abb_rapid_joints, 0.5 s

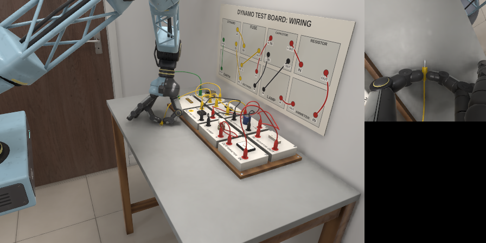R joints 10 53 49 101 137 -66 95, 617 234 9, -22 -17 -96, -79 61 7, 4, tips 0 -16 158, 30 119 162, 0 11 160, -30 117 164. Torso joints 480. Camera 241 -652 503, 42 79 -46, 89 -46 0
MoveAbsJ [9.9,52.5,49.3,101.0,136.8,-66.1,95.4], vmax, fine, tool0;
g_MoveTo 4.1;
Set_thumb [0.0,-15.9,158.1];
Set_index [30.3,118.5,162.1];
Set_middle [0.0,11.5,160.3];
Set_ring [-30.3,116.7,163.7];
Set_torso [479.7];

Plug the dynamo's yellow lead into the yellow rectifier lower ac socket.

MoveAbsJ [10.4,51.5,49.9,101.0,137.6,-66.9,94.9], vmax, fine, tool0;
g_MoveTo 0.0;
Set_thumb [0.0,-8.9,154.1];
Set_index [30.3,103.4,172.3];
Set_middle [0.0,0.4,154.3];
Set_ring [-30.3,105.3,171.3];
